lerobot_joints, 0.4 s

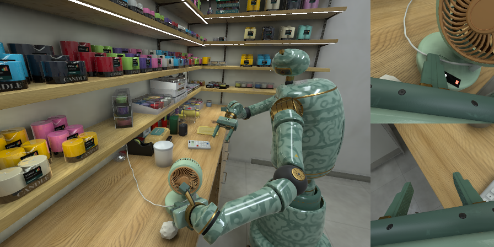R joints 74 3 -72 109 -149 75 -9, 412 196 119, 9 76 -64, 99 -12 1, 70. L joints -12 58 47 57 -89 97 -119, 380 672 42, 76 -43 -49, -49 -87 -1, 0. Torso joints 181. Camera 102 1086 526, 49 -80 -34, -85 -52 1
{"right_j1.pos": 74.4, "right_j2.pos": 3.4, "right_j3.pos": -72.5, "right_j4.pos": 108.9, "right_j5.pos": -148.8, "right_j6.pos": 75.2, "right_j7.pos": -9.4, "right_grip.pos": 64, "left_j1.pos": -12.4, "left_j2.pos": 58.4, "left_j3.pos": 47.5, "left_j4.pos": 56.6, "left_j5.pos": -89.2, "left_j6.pos": 97.1, "left_j7.pos": -119.0, "left_grip.pos": 0, "t1.pos": 180.8}

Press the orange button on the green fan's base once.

{"right_j1.pos": 74.5, "right_j2.pos": 3.3, "right_j3.pos": -72.4, "right_j4.pos": 109.0, "right_j5.pos": -148.8, "right_j6.pos": 75.3, "right_j7.pos": -9.3, "right_grip.pos": 64, "left_j1.pos": -16.6, "left_j2.pos": 59.2, "left_j3.pos": 51.9, "left_j4.pos": 59.4, "left_j5.pos": -89.7, "left_j6.pos": 98.0, "left_j7.pos": -116.2, "left_grip.pos": 0, "t1.pos": 180.3}
